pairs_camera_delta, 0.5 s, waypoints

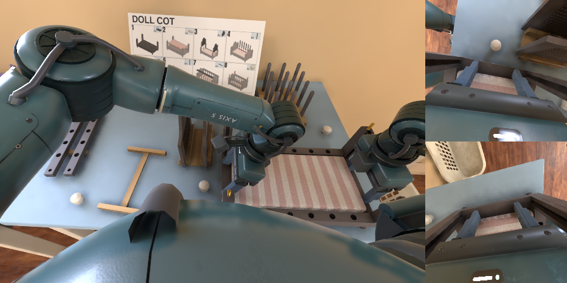R 359 100 483, 12 61 78, -4 79 -61, 76. L 37 84 489, -39 55 74, 4 -79 61, 75. Base. Head -12 52. Camera 500, 0 -61 -79

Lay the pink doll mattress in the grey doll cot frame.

R: position x=+3 y=+2 z=+1 rotation rx=+0.0 ry=-0.6 rz=+0.3 grip=-1 | L: position x=-2 y=+1 z=+2 rotation rx=+0.2 ry=+0.4 rz=-0.8 | base forward=+0 left=+0 turn_left=+0.0
